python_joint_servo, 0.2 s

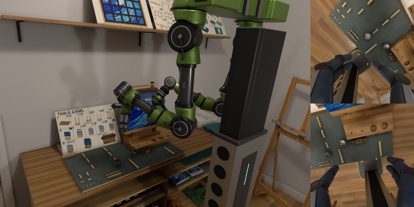R joints -33 3 110 28 -83 131, 425 59 294, 9 0 -100, -10 -99 -1, 113, tips 0 -65 146, 12 65 146, -12 65 146. L joints 27 -11 125 38 -98 117, 387 303 295, 1 1 -100, 69 -73 0, 46, tips 0 32 146, 12 -31 147, -12 -31 147. Torso joints 805. Base. Camera -559 854 773, 75 -59 -29, -61 -79 6
right.servo_j([-0.577, 0.049, 1.924, 0.484, -1.446, 2.291])
right.gripper.move(0.113)
right.move_thumb(0.000, -0.065, 0.146)
right.move_index(0.012, 0.065, 0.146)
right.move_middle(-0.012, 0.065, 0.146)
left.servo_j([0.472, -0.191, 2.179, 0.671, -1.712, 2.044])
left.gripper.move(0.046)
left.move_thumb(0.000, 0.032, 0.146)
left.move_index(0.012, -0.031, 0.147)
left.move_middle(-0.012, -0.031, 0.147)
torso.move(0.805)
base.move(0.000, 0.000, 0.000)

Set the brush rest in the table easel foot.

right.servo_j([-0.573, 0.056, 1.914, 0.486, -1.446, 2.289])
right.move_index(0.012, 0.064, 0.146)
right.move_middle(-0.012, 0.064, 0.146)
left.servo_j([0.468, -0.183, 2.170, 0.670, -1.711, 2.047])
left.gripper.move(0.047)
left.move_index(0.012, -0.032, 0.147)
left.move_middle(-0.012, -0.032, 0.147)
base.move(0.032, 0.006, -0.002)
